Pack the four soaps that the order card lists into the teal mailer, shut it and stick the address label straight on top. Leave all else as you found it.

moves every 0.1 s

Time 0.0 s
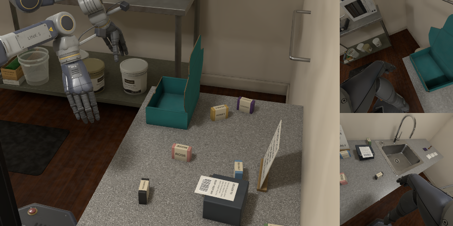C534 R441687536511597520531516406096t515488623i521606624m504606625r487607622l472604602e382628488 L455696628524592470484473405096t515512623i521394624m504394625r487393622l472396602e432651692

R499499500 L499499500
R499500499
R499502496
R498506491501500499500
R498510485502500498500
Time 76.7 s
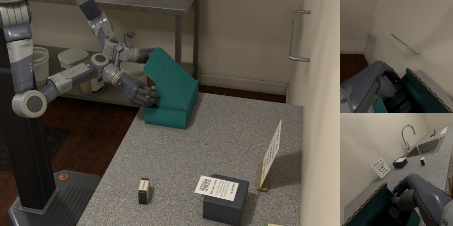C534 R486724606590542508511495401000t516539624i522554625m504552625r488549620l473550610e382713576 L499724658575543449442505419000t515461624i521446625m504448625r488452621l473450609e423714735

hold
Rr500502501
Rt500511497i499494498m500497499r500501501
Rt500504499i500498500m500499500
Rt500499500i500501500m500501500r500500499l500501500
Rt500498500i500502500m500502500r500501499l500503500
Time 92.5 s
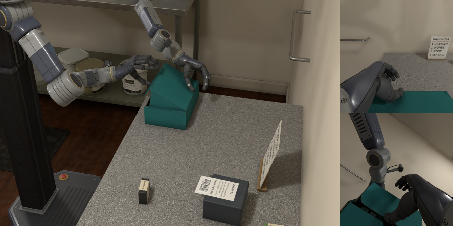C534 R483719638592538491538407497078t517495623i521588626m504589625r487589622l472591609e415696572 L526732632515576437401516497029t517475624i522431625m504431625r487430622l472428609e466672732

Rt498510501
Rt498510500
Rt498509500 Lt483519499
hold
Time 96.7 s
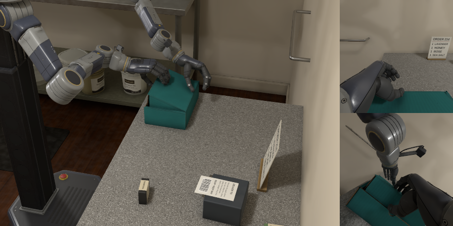C534 R489729637556583494582444492044t516517625i521577626m504577625r487573622l472575609e416691567 L526732632514576437401516497030t517476625i522431625m504431625r487430622l472428609e466672732

R490511503t500507499m500496500r500496500l500497500 Lt482518498
R494517502t500505499i500495499m500496499r500496500l500496500
R497520501t500497500i501500500m499500500r500504500l500504500 Lt482517498
R499515500t500495501
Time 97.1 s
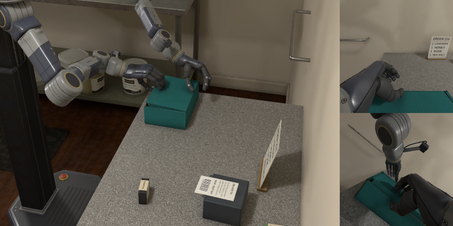C534 R486736638556583494582444492035t515523624i521573625m504574625r487570622l472572609e414693568 L526733632514576437401516497030t517477624i522431625m504431625r487430622l472428609e466672732

R500507500i500502501
L496510501t482516499
hold
Rt500501500m501500501 L496511501
R500503500 Lt482515499
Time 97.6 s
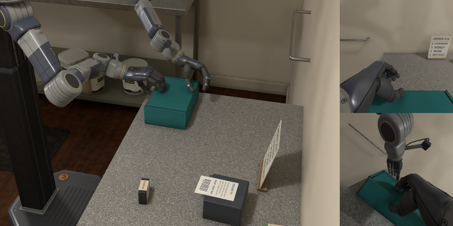C534 R486737638556583494582444492041t515519625i521575626m504575625r487575622l472577609e414694569 L526733632514576437401516497030t517476624i522431625m504431625r487430622l472428609e466672732

R501508500
R501508500
hold
Rm500499500
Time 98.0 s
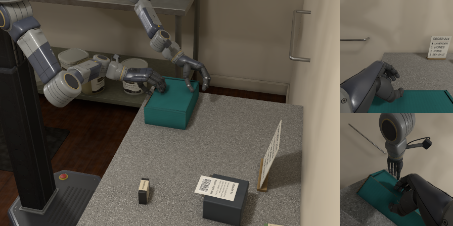C534 R486739637557582494582443492040t515520624i521575626m504576625r487575622l472577609e414694569 L525733632515576437401516497029t517475624i522431625m504431625r487430622l472428609e466673732

R501505501
Rm500498500 L497511501t482515499
Ri500499499 Le494515500
Le488526501
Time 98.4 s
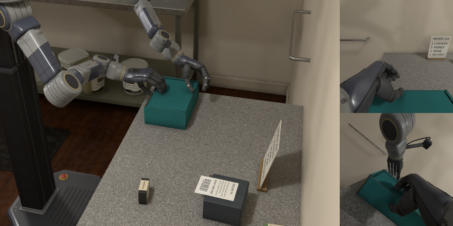C534 R486739638557582494582443492040t515520624i521575626m504576625r487575622l472577609e414695569 L525733632514576437401516497029t517475624i522431625m504431625r487430622l472428609e465674732

Rm500497501 Le484531502
L498511501e483532500
Le482532498
Le481532496
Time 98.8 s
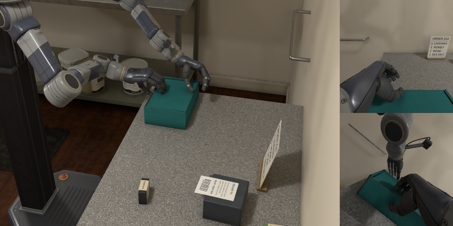C534 R486739638557582494582443492040t515520624i521574625m504576625r487575622l472577609e414695569 L525733632514576437401516497029t516475624i522431625m504431625r487430622l472428609e459685733

Le480531494
Rm500496501 Lt483516500e479529492
Le479528490
R500505500 Lt484516500e479527488
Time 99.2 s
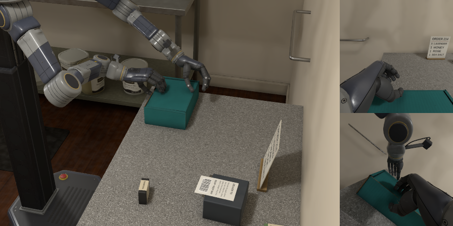C534 R486739638557582494581443492040t515520624i521574625m504575625r487575622l472577609e414695569 L525733632514576437401516497029t516475624i522431625m504431625r487430622l472428609e451696731

Le479525487
Rm501496501 Le479523485
Le479521484
Le479519483
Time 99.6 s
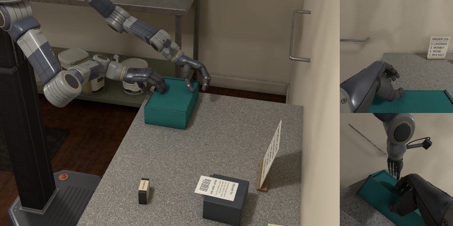C534 R486739638557582494581443492040t515520624i521574625m504575626r487575622l472577609e414695569 L525733632515576437401516497029t516475624i522431625m504431625r487430622l472428609e444705725

Lt485516499e480517483
Rm500496500 Le481516483
Rt500501500i500500501r500498500 Lt487514499m500501500r500501500l500501500e482514483
R501502500t500505500i500496501m500498500r500494500l500495500 L498502502t496501501i499504500m500505500r500505500l500505500
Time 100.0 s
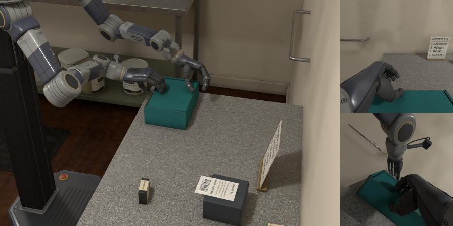C534 R486739638557582494581442492040t515520624i521574625m504575626r487574622l472577609e414695569 L525733632515576437401517497029t516476624i522431625m504431625r487431622l472428609e437711718

R501496500 L498485502t498498500
R500489501t500505500i500493500r500494500l500495500 L499472513501500501500t500496500i500504500m500503500
R499482501t500502499i500497499m500499499r500496500l500495500 L501468530501501502500t502496500i500501500
R498479501t500507498i500496499m500498499e505491496 L500475543501503503500t502493499i500503500m500502500
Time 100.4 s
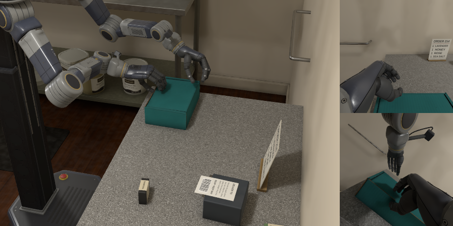C534 R487736638556583494582444492033t516523625i521568626m504573626r487568622l472571609e414694568 L526725636513578438401514497023t514474624i521435625m504436625r487435622l472433609e437711721

R498478500t500508498i500497499m500497499r500498500l500497500 L501483549502504504500t501497500i500501500m501500500
R499479500t500507499r500499500 L503488551502503504500t501495499i500503500m500501500
R500480500t500505500i500498500m500498500 L504489551502503504500t500501500i500499500m500499500
R499481500t499498502i500500501m500497501 L503490551502503505500
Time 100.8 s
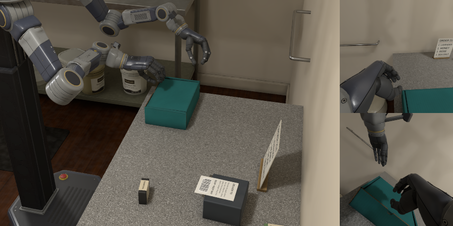C534 R487725638556583494582444492021t516531623i521565625m504570625r487565622l472568609e415690567 L527717661505580440400508503017t515469624i521438625m504437625r487435622l472433609e436709730

R499483500m500496501 L502490550502503505500
R499485500t500501500i500498500m500499500e505493498 L502490545501503504500
R498487500t500499500i500500499m500498500 L501491538501503504500
R498492500i500501500 L501494525
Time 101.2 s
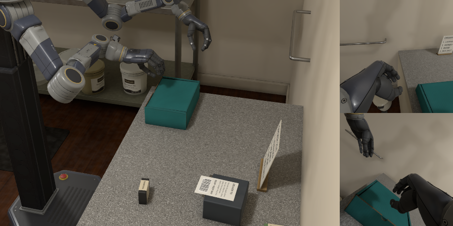C534 R487718638556583494582444492020t515530624i521564625m504567625r487565622l472568609e417688566 L528713681497581442400501507020t515471624i521436625m504436625r487435622l472433609e437705738

R499497500 L500498509
hold
hold
hold
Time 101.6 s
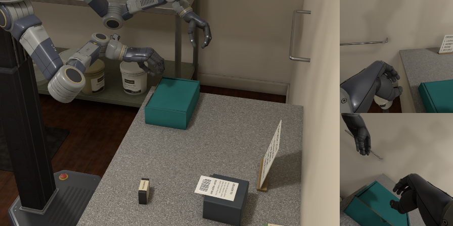C534 R487718638556583494582444492022t515528624i521566626m504566626r487565622l472568609e417688566 L529713683496581442400500508020t515471624i521436625m504436625r487435622l472433609e437705739

hold
hold
R499501500
hold
hold
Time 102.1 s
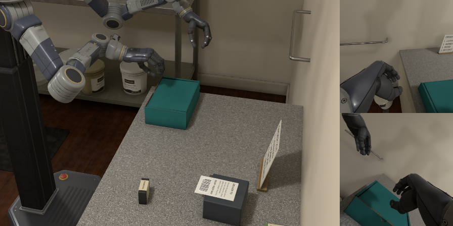C534 R487718638556583494582444492022t515528624i521566626m504566626r487565622l472568609e417688566 L529713683496581442400500508020t515471624i521436625m504436625r487435622l472433609e437705739

hold
B500495499
B500482497
B500466495
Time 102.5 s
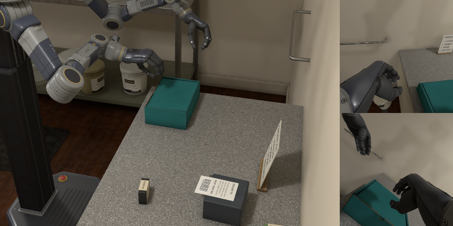C534 R486718634555583493583444492022t515528624i521566626m504566626r487565622l472568609e416688563 L528713679495581441400500508020t515471624i521436625m504436625r487435622l472433609e436705735

B500457494
L496497491 B500457494
B500465495
B500481498
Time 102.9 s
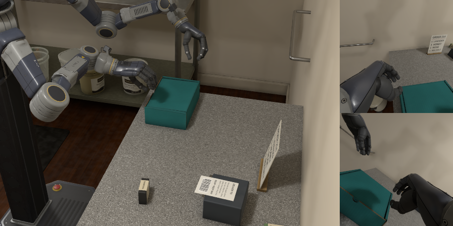C534 R480718611556583494582444489022t515528624i521566626m504566626r487565622l472568609e409688544 L522712655495582443401501510020t515471624i521436625m504436625r487435622l472433609e433705716

hold
hold
hold
hold
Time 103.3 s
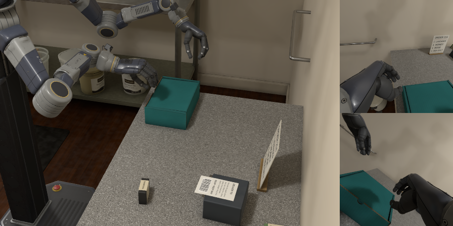C534 R481718616555583493582444490022t515528624i521566626m504566626r487565622l472568609e410688544 L524713661495581442400500509020t515471624i521436625m504436625r487435622l472433609e433705716

hold
hold
hold
hold
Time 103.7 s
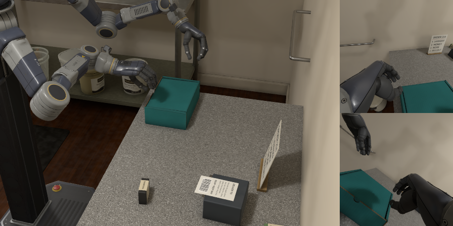C534 R480718613556583493582444490022t515528624i521566626m504566626r487565622l472568609e409688543 L523713657495582443400501510020t515471624i521436625m504436625r487435622l472433609e433705715

hold
R500500499
R503501484499502499500
R507503468498504498500
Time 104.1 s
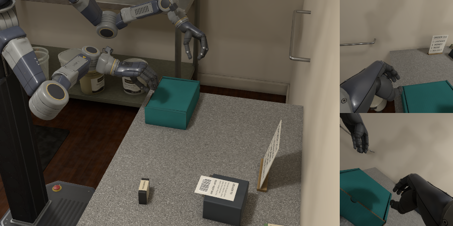C534 R482718609556582491582443489022t515528624i521566626m504566626r487565622l472568609e408688542 L523713659495581442400500510020t515471624i521436625m504436625r487435622l472433609e433705716

R510505457497505497500e485491480
R511506453496505497500e485488479
R512506452496506497500e484490481
R512506452496506497500e484492484
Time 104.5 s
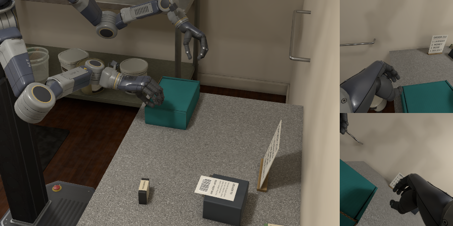C534 R487721588559579482578439485022t515528624i521566626m504566626r487565622l472568609e401684533 L523713658495581442400500510020t515471624i521436625m504436625r487435622l472433609e433705716

R513506452496506497500e485492486
R512506452496506497500e487493488
R512506452496506497500e489493490
R512506452496506497500e491494492
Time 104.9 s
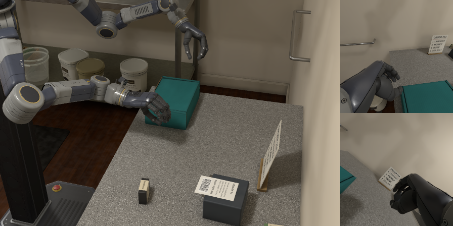C534 R493724568560575473574435483022t515528624i521566626m504566626r487565622l472568609e395680527 L523713658495581442400500510020t515471624i521436625m504436625r487435622l472433609e433705716

R513506452495506497500e492496494
R513506452495506497500e494498496
R512505453496506496500e496498497
R512505453496506496500e499499499
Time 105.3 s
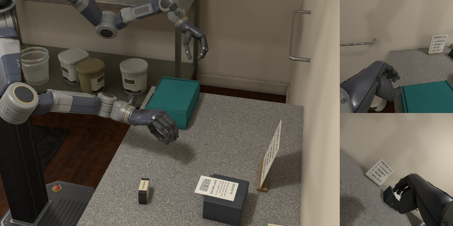C534 R499727544560569461569430481022t515528624i521566626m504566626r487565622l472568609e391679525 L523713658495581442400500510020t515471624i521436625m504436625r487435622l472433609e433705716

R513506452496506497500e502500501
R513506453496505497500e504500502
R512506454496505497500e506501503
R512506455496506497500e509502505
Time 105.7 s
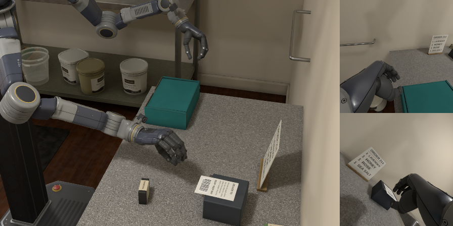C534 R505730522559564452564426480022t515528624i521566626m504566626r487565622l472568609e393679526 L523713658495582442400501510020t515471624i521436625m504436625r487435622l472433609e433705716

R510505461497505497500e511503507
R507503470498504498500
R503501484498502499500
hold
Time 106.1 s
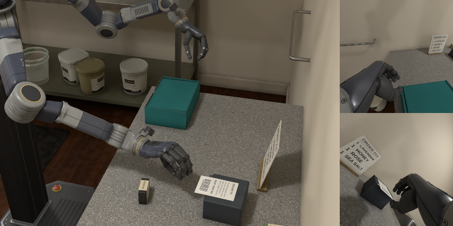C534 R508731510559561447561424479022t515528624i521566626m504566626r487565622l472568609e396680528 L523713658495582442400500510020t515471624i521436625m504436625r487435622l472433609e433705715

hold
hold
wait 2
R507507497499500494500
R514514495497500490500
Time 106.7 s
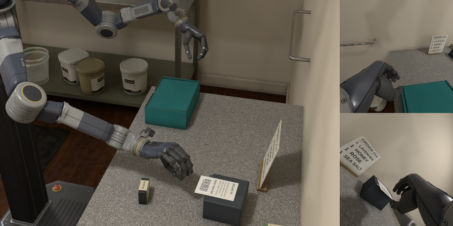C534 R510732510561558446558421480022t515528624i521566626m504566626r487565622l472568609e398681530 L523713658495581442400501510020t515471624i521436625m504436625r487435622l472433609e433705715

R516513496497500491500
R516508495498500494500
R515503495499500497500
R513500496
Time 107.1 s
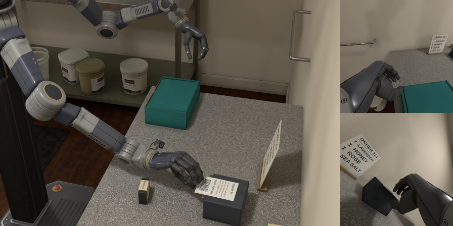C534 R518737507566551445550415483022t515528624i521566626m504566626r487565622l472568609e408686540 L523713658495582442400500510020t515471624i521436625m504436625r487435622l472433609e433705716

R507498497
hold
R499499500
hold
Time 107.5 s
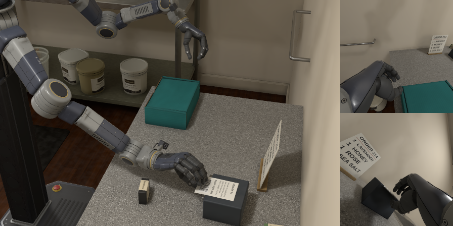C534 R520737506566551445550415483022t515528624i521566626m504566626r487565622l472568609e410686543 L523713658495581442400501510020t515471624i521436625m504436625r487435622l472433609e433705716

hold
hold
hold
R498498501
R497497500
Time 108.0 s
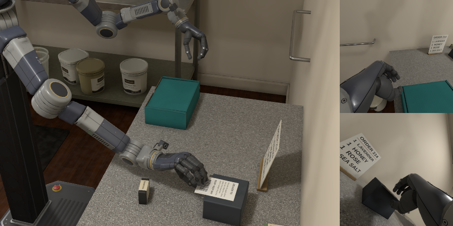C534 R520737506566551445550415483022t515528624i521566626m504566626r487565622l472568609e410686543 L523713658495581442400500510020t515471624i521436625m504436625r487435622l472433609e433705716

R498497500
hold
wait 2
Rt500505500i500494500m500495500r500494500l500494500
hold
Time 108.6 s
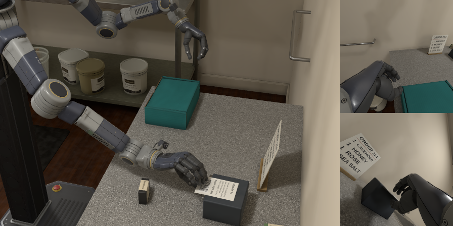C534 R520736506566551445550415483020t515529625i521565626m504565626r487564622l472566609e410686542 L523713658495581442400500510020t515471624i521436625m504436625r487435622l472433609e433705716

Rt500505500i500494500m500494500r500494500l501494500
Rt500505500i500494500m500494500r500494500l501494500
Rt500505500i500494500m500494500r500494500l500494500
Rt500505500i500493500m500494500r500494499l500494500
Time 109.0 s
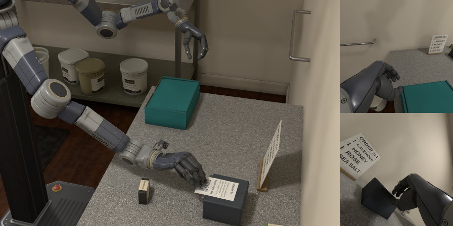C534 R520736506566551445550415483006t515536625i521556626m504557626r487556622l472558610e410686542 L523713658495581442400501510020t515471624i521436625m504436625r487435622l472433609e433705716

Rt500505500i500494500m500494500r500495499l500495500
Rt500506500i500499499
Rt500503499i500496498m500499499r500497500l500497500
Rt501508497i499493497m500499498r500496500l500496500
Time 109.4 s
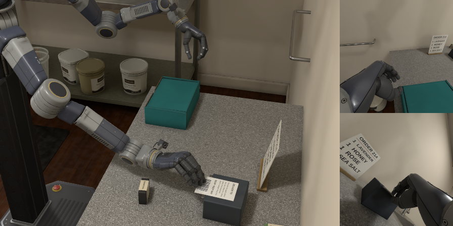C534 R519736507566550445550415483001t515537626i521555626m504552626r487551621l472553610e410686542 L523713658495581442400501510020t515471624i521436625m504436625r487435622l472433609e433705715

Rt501512495i499490497m500497498
Rt501514495i499489497
Rm500496498
hold
